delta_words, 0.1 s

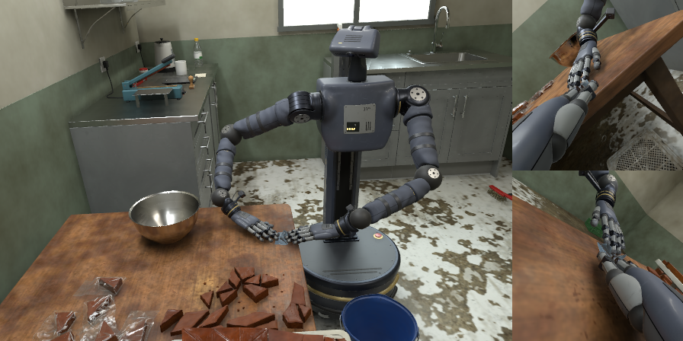R -35 877 1254, 24 95 -22, 78 -32 -54, 30, tips 55 104 74, 27 144 97, 5 153 101, -18 145 98, -39 122 85. L 163 873 1192, -36 93 5, 92 36 -13, 27, tips 56 -104 74, 27 -143 97, 5 -149 106, -18 -141 101, -40 -123 85. Camera 1433, -2 42 91, 100 5 0

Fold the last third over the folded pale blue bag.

R down 2 tipaway 0 close 2t500500500i500500500m500497505r500500499l500500500 L left 2 up 1 near 7 cw 1 tipright 1 open 1t499500500i500500500m500497496r500497497l500500499
